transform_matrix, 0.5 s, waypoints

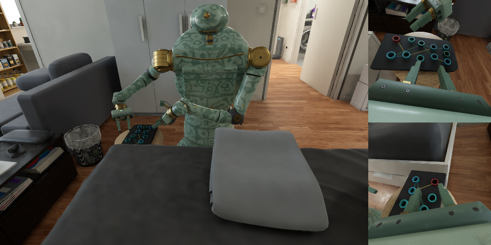R 324 -474 545, 75 32 -58, 39 -92 0, 43. L 268 -303 546, -14 -79 -60, -99 17 0, 44. Camera 1279 -5 1107, -87 -12 -47, -11 99 -5
right matrix: 0.535 0.394 0.747 0.324 0.230 -0.919 0.320 -0.474 0.813 0.000 -0.582 0.545; gripper: 0.043
left matrix: -0.102 -0.985 -0.136 0.268 -0.589 0.170 -0.790 -0.303 0.802 0.000 -0.598 0.546; gripper: 0.044

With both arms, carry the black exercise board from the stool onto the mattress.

right matrix: 0.538 0.394 0.745 0.331 0.222 -0.919 0.325 -0.468 0.813 -0.009 -0.582 0.482
left matrix: -0.101 -0.985 -0.137 0.268 -0.589 0.170 -0.790 -0.303 0.802 0.001 -0.598 0.546
